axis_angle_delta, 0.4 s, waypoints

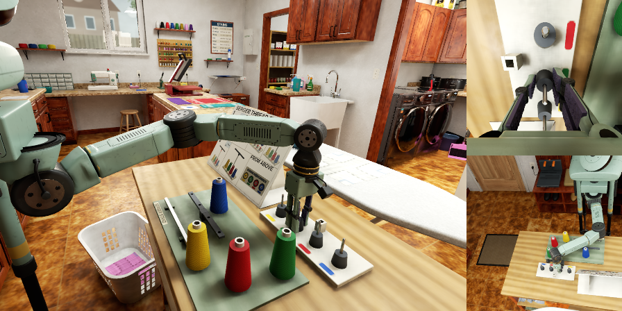R 810 -204 39, 0 0 -100, -100 -1 0, 30. Base. Camera 383 -638 448, 42 83 -36, 89 -45 2

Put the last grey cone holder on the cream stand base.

position: 0.0 0.0 0.0; gripper: 4.4
base: 0.0 0.0 0.0
